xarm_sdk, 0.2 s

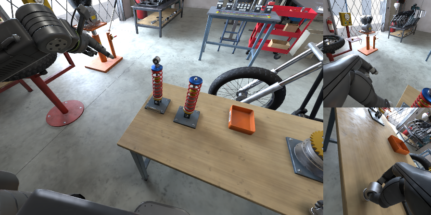R 261 -524 45, 0 0 -100, 85 53 0, 2, tips 13 30 104, 13 51 105, 5 38 52, -9 34 48, -18 35 43. L 538 300 401, 52 -45 -73, -66 -75 0, 43, tips 13 0 104, 13 -75 107, 5 -36 62, -8 -34 55, -18 -33 50. Base. Camera 129 14 616, 65 13 -75, 20 -98 0
right.set_servo_cartesian([260.9, -524.2, 45.3, -179.8, 0.0, 122.3])
right.set_gripper_position(23)
right.move_thumb(12.9, 29.8, 104.0)
right.move_index(13.0, 51.4, 105.0)
right.move_middle(5.4, 37.9, 52.4)
right.move_ring(-8.7, 34.5, 48.1)
right.move_little(-18.1, 34.8, 43.5)
left.set_servo_cartesian([538.0, 300.1, 400.9, -179.8, -43.2, -41.3])
left.set_gripper_position(458)
left.move_thumb(12.6, 0.4, 104.4)
left.move_index(13.0, -75.1, 107.4)
left.move_middle(5.2, -36.2, 61.9)
left.move_ring(-8.4, -33.9, 55.5)
left.move_little(-18.2, -32.9, 49.9)
base.move(0.0, 0.0, 0.0)

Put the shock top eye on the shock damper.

right.set_servo_cartesian([268.6, -513.2, 88.6, -180.2, 0.1, 125.8])
right.set_gripper_position(0)
right.move_thumb(13.7, 43.6, 99.1)
right.move_index(15.1, 37.4, 100.0)
right.move_middle(5.4, 37.9, 52.3)
right.move_ring(-8.9, 34.6, 48.0)
right.move_little(-17.7, 34.8, 43.3)
left.set_servo_cartesian([537.5, 300.5, 401.1, -179.9, -43.1, -41.2])
left.move_thumb(12.4, 0.2, 104.4)
left.move_index(12.6, -78.5, 105.3)
left.move_middle(5.2, -36.1, 61.7)
left.move_ring(-8.7, -34.0, 55.2)
left.move_little(-18.0, -33.0, 50.0)
base.move(0.1, -0.1, 0.0)
